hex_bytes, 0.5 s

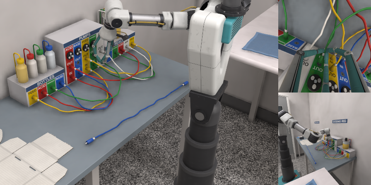R -151 936 1687, -22 96 17, -65 -1 -76, 5, tips 0 -7 200, 8 6 201, -3 9 198. Base. Camera 1795, 2 55 83, 100 -3 0

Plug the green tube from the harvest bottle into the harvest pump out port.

7C58337517F68066DFFFF8008237F67CF7DD7F38297E47F2800800800
